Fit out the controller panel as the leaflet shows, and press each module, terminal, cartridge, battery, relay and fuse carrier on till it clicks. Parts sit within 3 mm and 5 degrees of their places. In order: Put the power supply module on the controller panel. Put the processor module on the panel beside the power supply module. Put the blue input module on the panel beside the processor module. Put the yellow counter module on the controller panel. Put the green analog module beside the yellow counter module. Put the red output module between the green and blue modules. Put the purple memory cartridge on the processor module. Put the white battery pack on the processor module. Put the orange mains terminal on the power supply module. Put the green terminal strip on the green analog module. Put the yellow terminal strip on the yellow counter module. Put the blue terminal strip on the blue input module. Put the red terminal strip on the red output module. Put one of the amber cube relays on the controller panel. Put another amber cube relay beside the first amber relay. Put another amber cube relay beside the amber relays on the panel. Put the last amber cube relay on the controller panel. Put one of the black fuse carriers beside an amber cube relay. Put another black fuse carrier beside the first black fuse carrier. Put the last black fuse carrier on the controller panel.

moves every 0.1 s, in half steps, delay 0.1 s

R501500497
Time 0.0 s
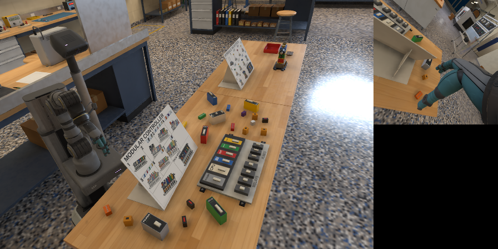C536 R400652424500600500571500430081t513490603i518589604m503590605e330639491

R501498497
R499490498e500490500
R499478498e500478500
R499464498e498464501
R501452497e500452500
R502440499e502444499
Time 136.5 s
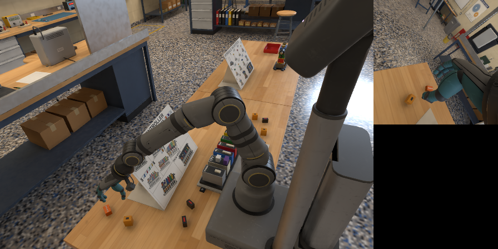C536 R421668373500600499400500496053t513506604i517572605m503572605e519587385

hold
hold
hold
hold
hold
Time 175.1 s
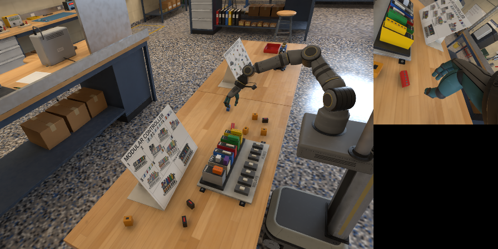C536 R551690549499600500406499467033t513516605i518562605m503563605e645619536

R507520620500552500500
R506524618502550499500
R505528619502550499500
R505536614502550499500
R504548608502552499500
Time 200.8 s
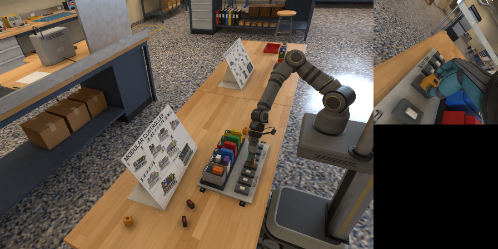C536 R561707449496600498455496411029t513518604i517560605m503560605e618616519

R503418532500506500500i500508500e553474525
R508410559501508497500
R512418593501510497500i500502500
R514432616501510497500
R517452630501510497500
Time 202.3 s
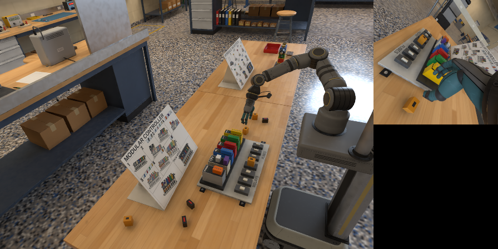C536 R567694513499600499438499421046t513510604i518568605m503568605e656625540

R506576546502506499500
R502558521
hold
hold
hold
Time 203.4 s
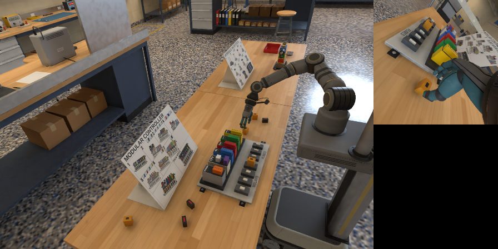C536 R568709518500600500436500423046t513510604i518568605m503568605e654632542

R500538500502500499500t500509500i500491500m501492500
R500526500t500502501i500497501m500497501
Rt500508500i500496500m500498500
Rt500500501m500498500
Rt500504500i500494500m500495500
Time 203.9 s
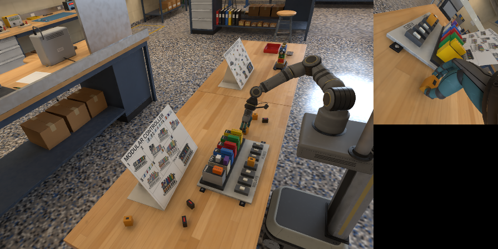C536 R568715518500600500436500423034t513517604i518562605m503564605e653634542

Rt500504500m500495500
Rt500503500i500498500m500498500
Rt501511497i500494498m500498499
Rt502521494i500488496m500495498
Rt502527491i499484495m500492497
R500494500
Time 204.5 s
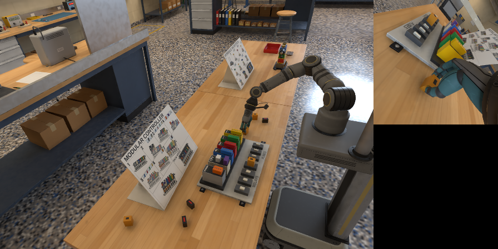C536 R568715518500600500436500423027t513520604i518559605m503560605e653634542

R499470498500506500500i499482495m500490497
R496440497500512500500
R485406488500524500500
R470386477500534500500e506418472
R451380462499542498500
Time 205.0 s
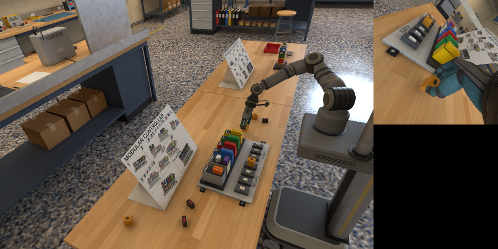C536 R567708518500600501432500426026t513520604i517559605m503559605e654629541

R437386447499544498500
R424396431497546499500
R417408417498546501500
R418422405498548501500
R419434395500548500500
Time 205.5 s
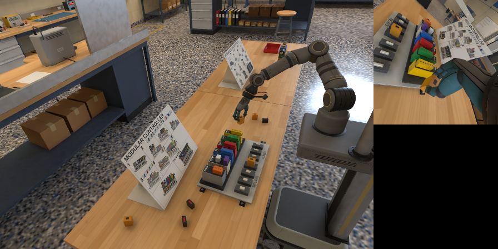C536 R556687507501600500414501449026t513520604i517559605m503559605e649610531

R428448382500548500500
R437458373501546502500
R453472364501546502500
R468482359499548503500
R489492355499548503500
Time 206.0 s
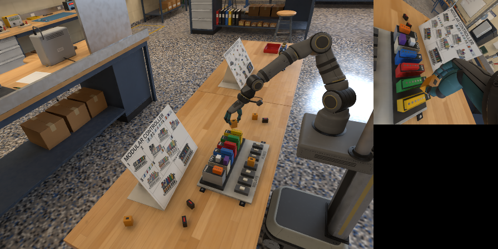C536 R542677482502600500402502481026t513520604i517558605m503559605e633591500

R504502354499548503500
R520514355499548503500e489486386
R535528361499548503500e485498409
R545546369499548503500
R551562380499548503500
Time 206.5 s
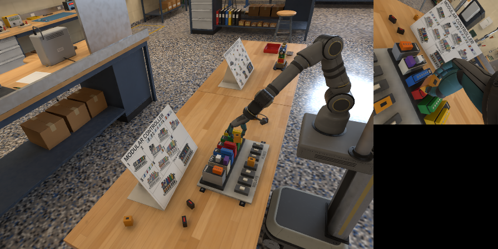C536 R544679457502600499400502509026t513520604i517558605m503559605e631588481

R549580399499546503500
R544592419501544502500
R532594448501536502500
R519588470500526500500
R508562489498516501500
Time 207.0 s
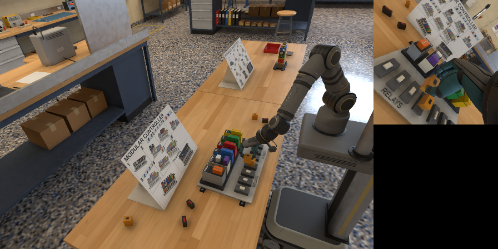C536 R553696438501600499408501540026t513520604i517558605m503559605e621595466

Rt501526491m501492498
hold
hold
R501500502
R501500502
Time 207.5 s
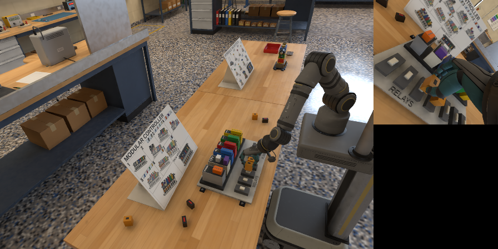C536 R554702437500600499410501544026t512520604i517558605m504560605e618597465

R501502502
R501510502502506499500
R501520502504510500500
R501526502
R501528502
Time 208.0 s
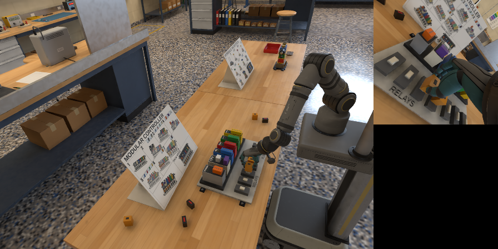C536 R554704437501600500412501547026t511520604i517558605m504560605e617598464

R501526502t504526491m500491497
R501526502
R501530502
R502532504
R502530504
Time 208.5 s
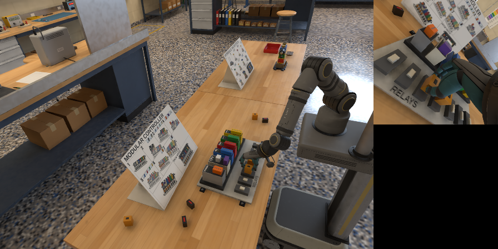C536 R554708437500600501412499548026t512520604i517558605m503559605e615601462

hold
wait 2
R501510502
R501500502t502520494i500488496m500494498
R501498502t501507498i500496499m500498499
Rt500499500i500501500m500501500
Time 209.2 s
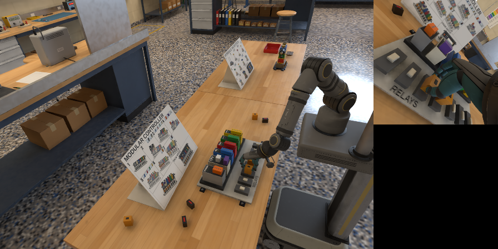C536 R554708437500600501412500548027t512520604i517559605m503559605e615601462

Rt500499500i500501500
Rt500498500i500501500m500501500
Rt500498500i500502500m500502500
Rt500497500i500503500m500503500
Rm500503500
R501494502t500496500i500503500m500503500
R500470504t501494500i500505500m500505500
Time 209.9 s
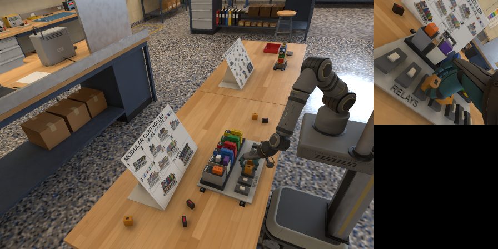C536 R554708437500600501412500548037t512515604i517564605m503564605e615601462

R498440510500498500500i501505500
R491416536500496500500
R484408566500492500500t500499500
R478416599500490500500
R476428620500488500500
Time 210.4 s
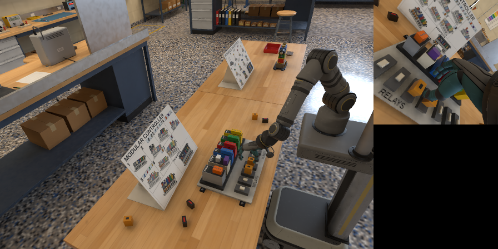C536 R552694444500600501411500545046t512510604i518568605m503568605e623593468

R479444634500488500500
R485456642500488500500
R490464647500488500500
R497470648500488500500
R504476648500488500500
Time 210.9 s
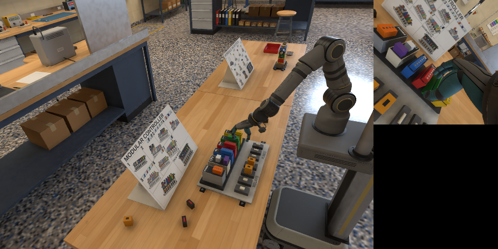C536 R549686467500600500408500539046t512510604i518568605m503568605e630588476

R512482651500488500500
R520486649500488500500
R529492649500490500500
R539496646500488500500
R547500644500488500500
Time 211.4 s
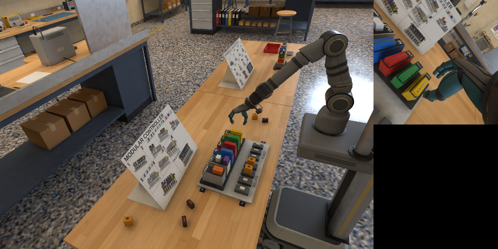C536 R551683496501600500405501531046t512510604i518568605m503568605e636586484

R557504642500488500500
R564508638500488500500
R573510634501488502500
R578512631501488502500
R586518624501488502500
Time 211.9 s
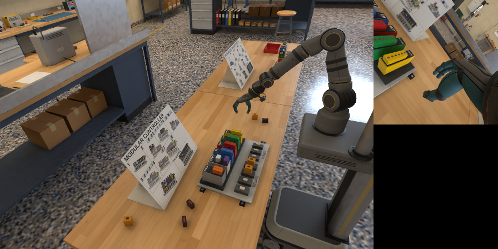C536 R562685522501600500403501523046t512510604i518568605m503568605e645587501

R590524620501488502500
R596534613500488500500
R597542606500488500500
R593556594500488500500
R583568579500490500500
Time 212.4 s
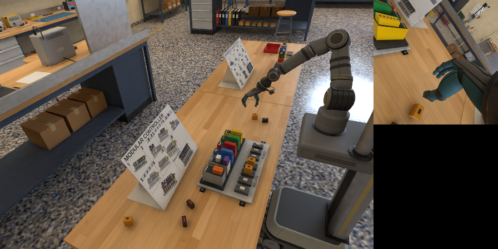C536 R581692546500600500401500515046t512510604i518568605m503568605e667599523

R561578554500492500500
R537578533
R518560513
R507534505
hold
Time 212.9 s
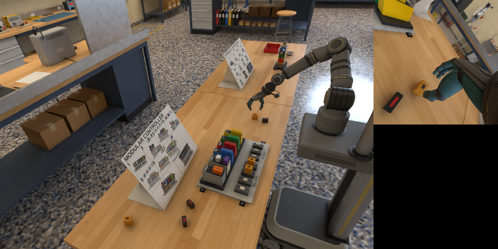C536 R589704553500600500401500511046t512510604i518568605m503568605e673609530

hold
hold
R497524499500498500500
R496546497
R496558497
R497554499t500504500i500497500m500498500
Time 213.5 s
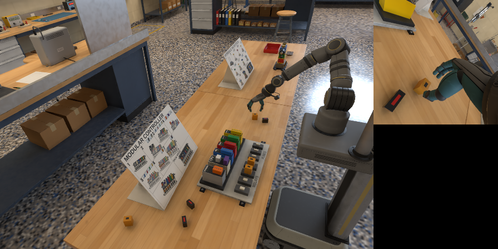C536 R589707553500600500401500511046t512510604i518568605m503568605e672611531

R500538500t500509500i500491500m500492500
R500524500t500502500i500497500m500497500
R500512500t501508499i500496500m500498500
Rt500501500m500499500
Rt500503500i500495500m500496500
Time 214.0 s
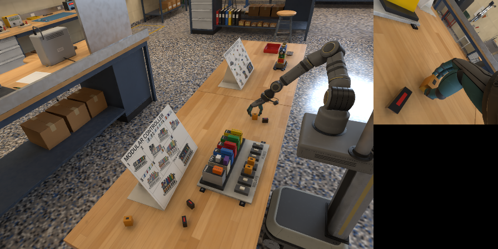C536 R589715553500600500401500510034t513517604i518563605m503564605e669614534

Rt500502500m500496500
Rt500503500i500496500m500496500
Ri500498500m501500500
Rt501513497i500492498m500497499
Rt502523493i499486496m500494498
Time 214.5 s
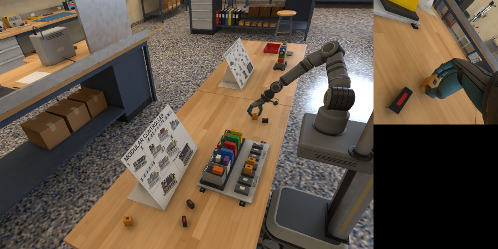C536 R589715553500600500401500510030t513518604i518560605m503560605e669614534

R498496501t502525492i499483495m500492498
R497470499t503525492i499482495m500491498
R492440493500502500500i500482494m501491497
R476412479500504500500
R457398459500508500500t503526491
